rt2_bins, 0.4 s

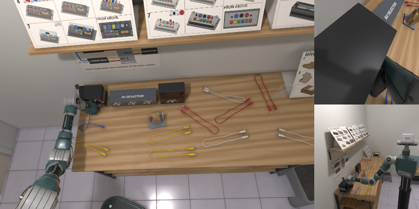R 350 -661 23, 45 4 -89, -81 -40 -43, 0, tips 15 36 106, 19 55 109, 7 45 63, -10 43 56, -22 42 51. Base. Camera -389 -351 1276, 24 -35 -91, -92 -37 -10

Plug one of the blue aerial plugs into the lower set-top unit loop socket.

0 128 127 128 128 128 128 255 127 128 128 128 128 128 128 128 128 128 128 128 128 128 128 128 128 128
